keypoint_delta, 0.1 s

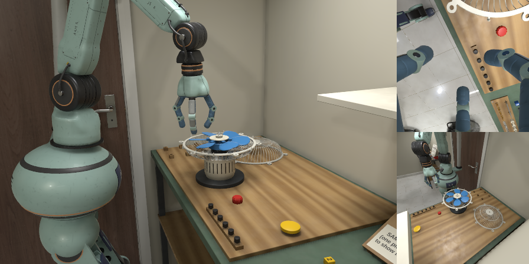R -17 236 930, 1 100 5, 81 2 -58, 64, tips 0 -47 147, 32 18 147, -31 18 147. Base. Camera 494, -1 27 96, 100 3 0

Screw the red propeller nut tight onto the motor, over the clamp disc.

R520524480498503465502499536t500512500i496498500m503498500
